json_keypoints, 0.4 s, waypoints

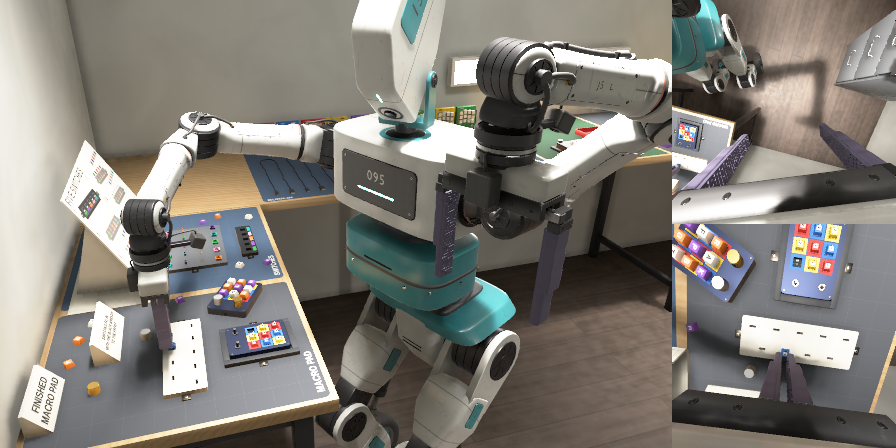R 549 -157 833, 0 0 -100, 41 91 0, 10. L 343 398 1126, 0 0 -100, 0 100 0, 128. Base. Camera 857 723 1492, -58 -69 -43, -76 65 -1
{"right": {"points": [548.5, -157.1, 952.8, 542.5, -170.7, 832.8, 554.7, -143.8, 832.8]}, "left": {"points": [343.5, 398.2, 1245.9, 343.5, 472.2, 1126.0, 343.5, 324.2, 1125.9]}, "base": [0.0, 0.0, 0.000]}

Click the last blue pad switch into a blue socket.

{"right": {"points": [548.6, -158.3, 951.3, 544.3, -166.1, 831.2, 552.5, -147.8, 831.4]}, "base": [0.0, 0.0, -0.001]}
